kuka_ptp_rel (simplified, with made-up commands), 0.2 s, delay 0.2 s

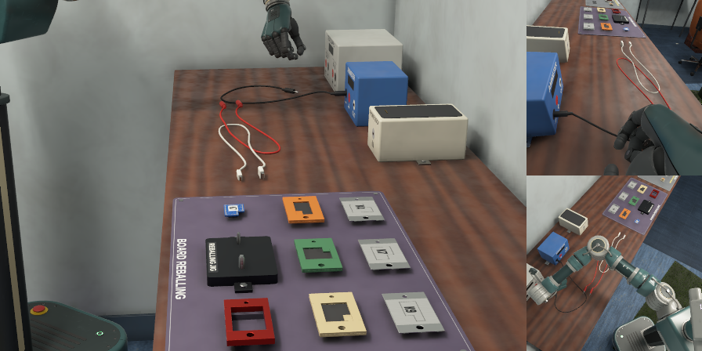R joints 105 65 -119 85 -101 113 16, 451 -516 97, 13 -44 -89, -98 -17 -6, 9, tips 18 30 106, 18 64 108, 6 43 74, -10 40 66, -21 39 60. Torso joints 676. Base. Camera -1245 -1471 536, 79 49 -35, 53 -85 0

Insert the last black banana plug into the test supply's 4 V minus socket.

PTP_REL {A1 -2.98, A2 -5.36, A3 -1.95, A4 -6.03, A5 5.77, A6 -2.22, A7 3.80}
GRIP(9.5)
SET_torso({t1 -2.1})
